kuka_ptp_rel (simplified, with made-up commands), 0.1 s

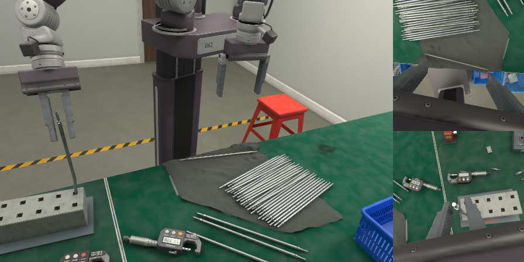R joints 82 50 94 56 35 -111, 250 -638 1007, 50 -14 -85, -30 -95 -2, 25. L joints -50 49 78 0 53 26, 353 -171 1038, 0 -1 -100, -41 -91 0, 110. Torso joints 792. Camera 803 -750 1358, -61 57 -55, 65 76 6

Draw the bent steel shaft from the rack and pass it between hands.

R: PTP_REL {A1 -0.26, A2 1.01, A3 -0.76, A4 0.55, A5 -0.09, A6 -0.36}
R: GRIP(23.5)
L: PTP_REL {A1 -0.01, A2 -0.10, A3 0.14, A4 0.00, A5 -0.05, A6 0.01}
